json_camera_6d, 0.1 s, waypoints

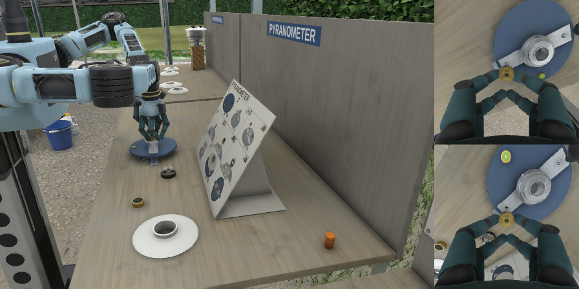R -211 -28 1069, 3 92 40, 51 -36 78, 20, tips 18 -18 131, 19 18 131, -19 7 127, -19 -6 127. L -269 -84 1198, 3 92 40, -29 39 -87, 19, tips 19 18 130, 19 -18 131, -19 -7 127, -19 7 127. Base. Camera 498, -3 -91 -41
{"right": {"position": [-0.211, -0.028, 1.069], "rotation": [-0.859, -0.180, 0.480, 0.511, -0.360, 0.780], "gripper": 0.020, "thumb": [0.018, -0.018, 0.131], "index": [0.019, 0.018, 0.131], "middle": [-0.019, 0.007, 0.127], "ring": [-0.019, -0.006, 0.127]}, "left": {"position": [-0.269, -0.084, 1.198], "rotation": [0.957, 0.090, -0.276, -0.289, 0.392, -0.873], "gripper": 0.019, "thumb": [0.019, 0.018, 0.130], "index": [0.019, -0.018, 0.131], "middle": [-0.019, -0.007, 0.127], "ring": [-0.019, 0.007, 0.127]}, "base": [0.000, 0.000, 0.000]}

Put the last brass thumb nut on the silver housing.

{"right": {"position": [-0.212, -0.016, 1.073], "rotation": [-0.858, -0.181, 0.480, 0.512, -0.365, 0.778], "gripper": 0.006, "thumb": [0.018, -0.007, 0.127], "index": [0.019, 0.003, 0.125], "middle": [-0.019, 0.003, 0.126], "ring": [-0.019, -0.003, 0.126]}, "left": {"position": [-0.270, -0.072, 1.202], "rotation": [0.953, 0.089, -0.288, -0.300, 0.391, -0.871], "gripper": 0.005, "thumb": [0.019, 0.008, 0.127], "index": [0.019, -0.002, 0.125], "middle": [-0.019, -0.003, 0.125], "ring": [-0.019, 0.003, 0.125]}, "base": [0.000, 0.000, 0.000]}
